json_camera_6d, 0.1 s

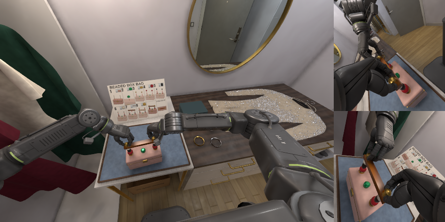R -66 136 554, -7 75 66, -74 -48 47, 13, tips 9 26 104, 20 51 105, 6 52 105, -8 36 47, -18 35 43. L -195 157 534, 2 77 64, -99 10 -8, 13, tips 15 -26 104, 21 -53 106, 5 -50 104, -8 -35 47, -18 -35 43. Base. Camera 1539, 0 -71 -71
{"right": {"position": [-0.066, 0.136, 0.554], "rotation": [-0.673, 0.450, -0.587, -0.736, -0.484, 0.473], "gripper": 0.013, "thumb": [0.009, 0.026, 0.104], "index": [0.020, 0.051, 0.105], "middle": [0.006, 0.052, 0.105], "ring": [-0.008, 0.036, 0.047], "little": [-0.018, 0.035, 0.043]}, "left": {"position": [-0.195, 0.157, 0.534], "rotation": [0.129, 0.636, -0.761, -0.991, 0.099, -0.084], "gripper": 0.013, "thumb": [0.015, -0.026, 0.104], "index": [0.021, -0.053, 0.106], "middle": [0.005, -0.050, 0.104], "ring": [-0.008, -0.035, 0.047], "little": [-0.018, -0.035, 0.043]}, "base": [0.000, 0.000, 0.000]}

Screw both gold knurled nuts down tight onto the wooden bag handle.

{"right": {"position": [-0.065, 0.136, 0.556], "rotation": [-0.658, 0.465, -0.593, -0.751, -0.467, 0.467], "gripper": 0.000, "thumb": [0.011, 0.030, 0.103], "index": [0.019, 0.050, 0.105], "middle": [0.005, 0.051, 0.105], "ring": [-0.008, 0.036, 0.047], "little": [-0.018, 0.034, 0.043]}, "left": {"position": [-0.195, 0.157, 0.534], "rotation": [0.145, 0.634, -0.759, -0.989, 0.105, -0.102], "gripper": 0.000, "thumb": [0.014, -0.029, 0.103], "index": [0.020, -0.051, 0.105], "middle": [0.005, -0.050, 0.104], "ring": [-0.008, -0.035, 0.047], "little": [-0.018, -0.035, 0.043]}, "base": [0.000, 0.000, 0.000]}
